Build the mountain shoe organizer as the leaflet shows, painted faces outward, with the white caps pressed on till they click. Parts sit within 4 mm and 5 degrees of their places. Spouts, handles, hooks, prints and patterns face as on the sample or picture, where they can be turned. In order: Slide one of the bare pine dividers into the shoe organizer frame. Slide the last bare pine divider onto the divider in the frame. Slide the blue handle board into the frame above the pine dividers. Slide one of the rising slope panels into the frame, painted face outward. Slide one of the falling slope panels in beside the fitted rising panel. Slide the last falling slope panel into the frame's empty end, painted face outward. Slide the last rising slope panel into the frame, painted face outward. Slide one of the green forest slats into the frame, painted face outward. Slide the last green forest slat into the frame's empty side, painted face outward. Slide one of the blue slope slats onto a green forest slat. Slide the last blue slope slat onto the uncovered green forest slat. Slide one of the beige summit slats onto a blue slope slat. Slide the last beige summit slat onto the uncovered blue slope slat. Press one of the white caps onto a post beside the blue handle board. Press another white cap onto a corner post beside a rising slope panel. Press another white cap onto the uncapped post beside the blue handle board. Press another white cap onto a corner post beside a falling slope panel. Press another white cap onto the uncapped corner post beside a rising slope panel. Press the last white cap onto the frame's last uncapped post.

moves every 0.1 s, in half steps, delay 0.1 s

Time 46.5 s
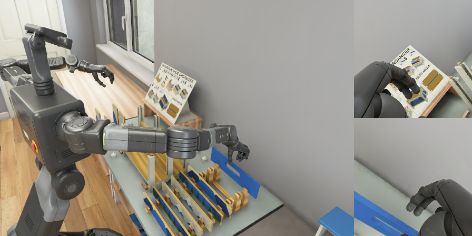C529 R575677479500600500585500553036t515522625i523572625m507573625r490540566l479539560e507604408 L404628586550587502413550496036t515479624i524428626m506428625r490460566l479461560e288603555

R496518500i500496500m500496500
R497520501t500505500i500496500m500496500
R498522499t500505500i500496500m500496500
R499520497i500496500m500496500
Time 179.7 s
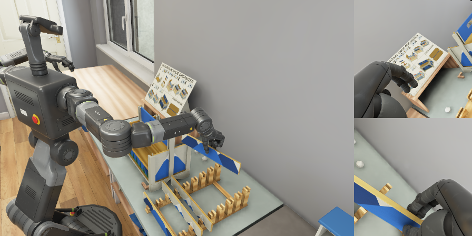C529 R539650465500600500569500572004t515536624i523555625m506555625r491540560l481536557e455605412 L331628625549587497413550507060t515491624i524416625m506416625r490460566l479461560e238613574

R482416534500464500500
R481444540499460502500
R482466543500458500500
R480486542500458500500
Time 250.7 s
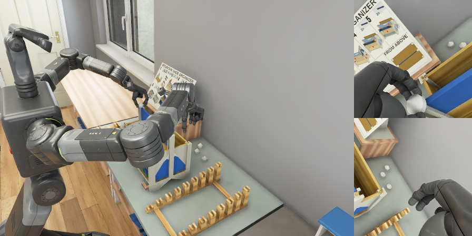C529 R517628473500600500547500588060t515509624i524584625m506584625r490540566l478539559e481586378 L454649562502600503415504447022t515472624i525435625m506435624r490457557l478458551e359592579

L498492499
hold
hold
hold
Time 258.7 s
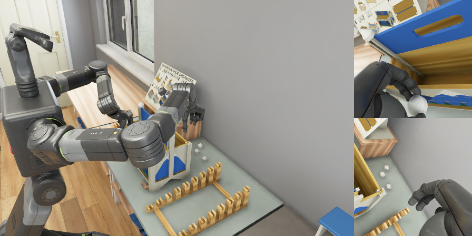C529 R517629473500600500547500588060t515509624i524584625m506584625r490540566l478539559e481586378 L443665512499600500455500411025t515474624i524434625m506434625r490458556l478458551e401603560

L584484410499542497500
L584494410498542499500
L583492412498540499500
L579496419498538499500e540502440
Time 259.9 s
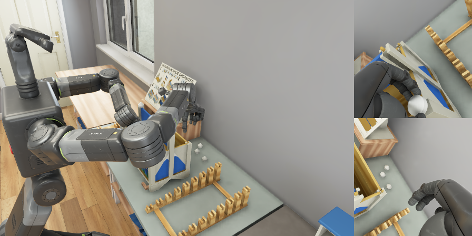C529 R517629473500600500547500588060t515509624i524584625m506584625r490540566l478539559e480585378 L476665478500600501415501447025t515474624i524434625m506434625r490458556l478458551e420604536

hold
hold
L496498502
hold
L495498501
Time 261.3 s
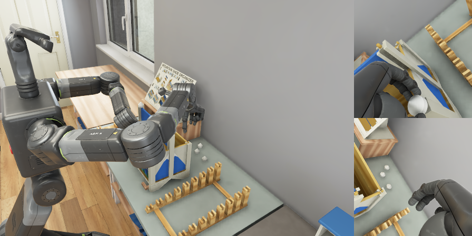C529 R517629473500600500547500588060t515509624i524584625m506584625r490540566l478539559e480585378 L476668478502600502415502447025t515474624i524434625m506434625r490458556l478458551e420609536

hold
hold
hold
hold
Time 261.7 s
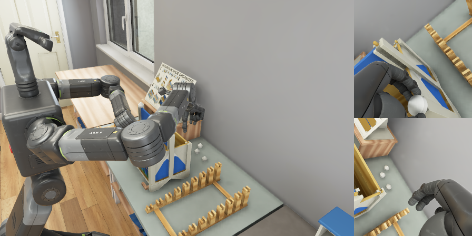C529 R517629473500600500547500588060t515509624i524584625m506584625r490540566l478539559e481585378 L476670478502600502415503447025t515474624i524434625m506434625r490458556l478458551e420613536

hold
hold
L497500501t500489498i499506499m500506498l500501501
L497504501t501476493i498512497m499512495r500500501l501501502e499522497
L497510501t504462484i497519493m499519491e498530499
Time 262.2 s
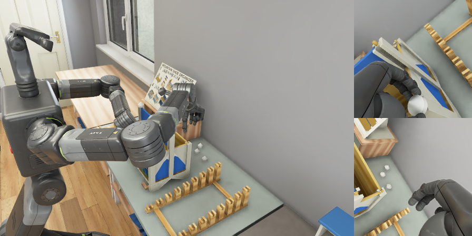C529 R517629473500600500547500588060t515509624i524584625m506584625r490540566l478539559e481585378 L476670478502600502415503447024t515474624i524434625m506434625r490458556l478458551e420613536

L497514501t505460482i497521492m499520490l501500500e497532501
L496518502t505460482i497521492r500499499e498522499
L496518502
Lm500520491l500500499
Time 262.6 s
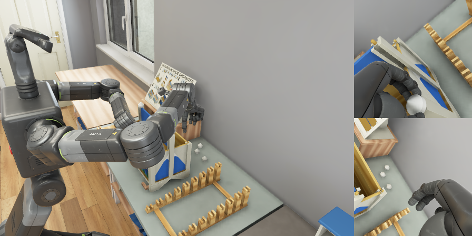C529 R517628473500600500547500588060t515509624i524584625m506584625r490540566l478539559e480586378 L476671478503600502415504447022t514472624i524436625m505435624r490457557l479459552e419617536

hold
hold
hold
L497508501
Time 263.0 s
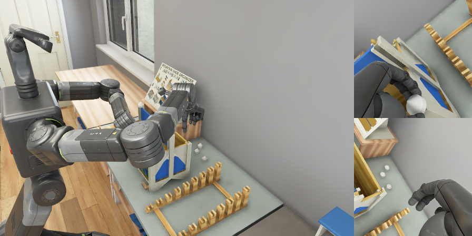C529 R517629473500600500547500588060t515509624i524584625m506584625r490540566l478539559e481586378 L476671478503600502415504447022t514473624i524436625m507435624r490457556l478459551e419618536

L497504501t506459481m498519492
L497498501
L496494500
L496494502
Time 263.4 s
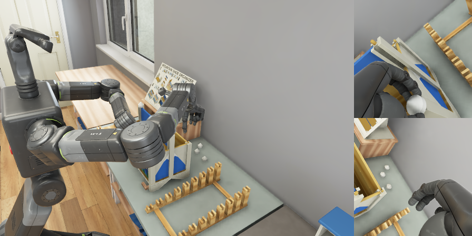C529 R517629473500600500547500588060t515509624i524584625m506584625r490540566l478539559e481586378 L476671478502600502415503447022t514473624i524436625m505435624r490457556l478459551e419617536

L496494502
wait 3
Lt503478493i498511497m500510496
L496496502t500501500i500501500m500501500
Li500499500m500499500
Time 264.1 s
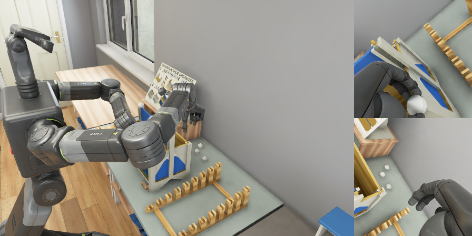C529 R517629473500600500547500588060t515509624i524584625m506584625r490540566l478539559e480585378 L476670478502600502415503447023t514473624i524435625m505435625r490457556l478459551e419617536

Lt500501500i500499500m500498500
L496498500t500501500i500498500m500498500
Lt500502500i500498500m500497500
Lt500508499i499491499m500492500r500502503l500500502
L497498501t501512500i499486500m501486501r500501503l500501503
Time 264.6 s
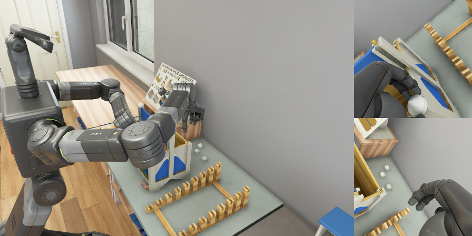C529 R517629473500600500547500588060t515509624i524584625m506584625r490540566l478539559e480585378 L476670478502600503415503447029t514476624i525432626m505432625r490457556l478459551e419617536

L497488501t501513500i499485500m501485500r500502507l501502506
L497474501m501491500
L497456501r500500504l500500503
L497446501r500500502l500500502
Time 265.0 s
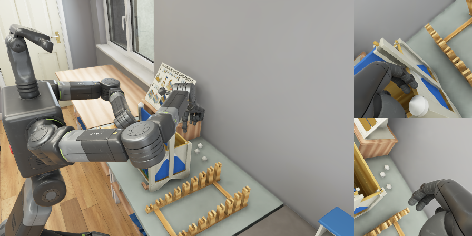C529 R517629473500600500547500588060t515509624i524584625m506584625r490540566l478539559e480585378 L476669478502600502415503447057t515489624i524417625m506416625r490459563l479461556e419616536

L497448501r500500502l500500502
L497464501
L497480501
Lr500501501
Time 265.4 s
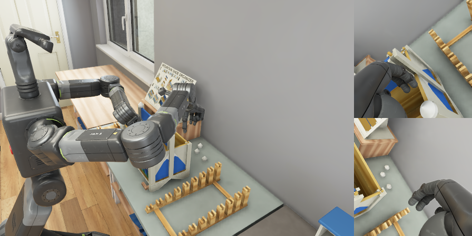C529 R517629473500600500547500588060t515509624i524584625m506584625r490540566l478539559e480585378 L476660478502600502415503447060t515491624i524416625m506416625r490459565l479461559e420612536

hold
hold
B500500502
B500498507
B499497515
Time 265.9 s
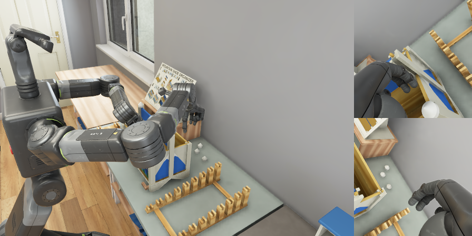C529 R517629474500600500547500588060t515509624i524584625m506584625r490540566l478539559e481585378 L476659479502600503415503447060t515491624i524416625m506416625r490460566l479461559e420612536

B499495524
B498493533
L497496501 B498491541
B498490548
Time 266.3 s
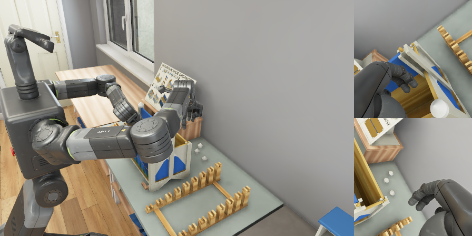C529 R516629482500600500540500592060t515509624i524584625m506584625r490540566l478539559e486586383 L474659484502600503419503441060t515491624i524416625m506416625r490460566l479461559e415612537

B498489555
B497487561
B497486567
L496498500 B497484572
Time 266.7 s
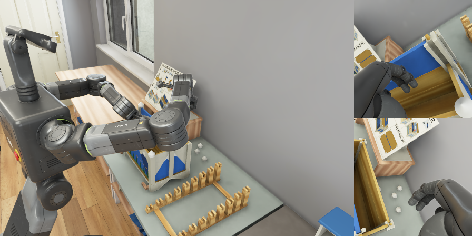C529 R511629500500600500525500597060t515509624i524584625m506584625r490540566l478539559e496586396 L470659495501600503430503429060t515491624i524416625m506416625r490460566l479461559e403612538

B497484577
B497483582
B497482585
B497481586
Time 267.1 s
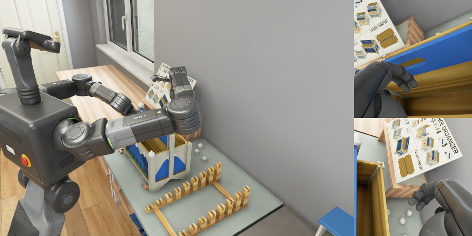C529 R499629522500600500503500600060t515509624i524584625m506584625r490540566l478539559e507586418 L460659509501600503448503415060t515491624i524416625m506416625r490460566l479461559e386612536

B497481587
B497482588
B497482587
B497482588
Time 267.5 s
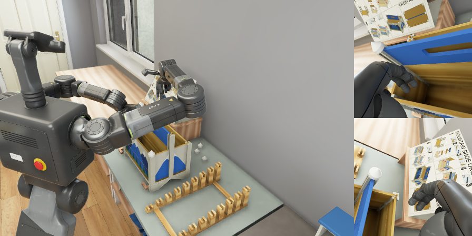C529 R480629544500600500478500598060t515509624i524584625m506584625r490540566l478539559e515585445 L446659521500600503470503405060t515491624i524416625m506416625r490460566l479461559e368612529

B497482585
B497482583
B497483578
B497484574
